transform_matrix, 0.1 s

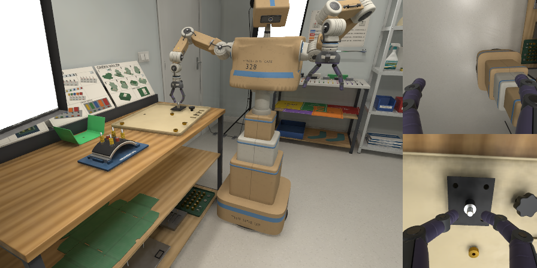R 135 -580 72, 0 0 -100, -10 100 0, 32, tips 0 -24 146, 0 24 147. L 389 332 285, 0 0 -100, 0 -100 0, 126, tips 0 75 146, 0 -74 147. Base. Camera 1545 298 485, -83 -41 -38, -43 90 -2
right matrix: -0.995 -0.099 -0.004 0.135 -0.099 0.995 0.001 -0.580 0.004 0.001 -1.000 0.072; gripper: 0.032; thumb: 0.000 -0.024 0.146; index: 0.000 0.024 0.147
left matrix: 1.000 0.001 -0.002 0.389 0.001 -1.000 -0.001 0.332 -0.002 0.001 -1.000 0.285; gripper: 0.126; thumb: 0.000 0.075 0.146; index: 0.000 -0.074 0.147
base: 0.000 0.000 0.000

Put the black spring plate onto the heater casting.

right matrix: -0.995 -0.100 -0.002 0.134 -0.100 0.995 -0.003 -0.580 0.002 -0.003 -1.000 0.050
left matrix: 1.000 0.001 -0.004 0.388 0.001 -1.000 0.000 0.332 -0.004 0.000 -1.000 0.285
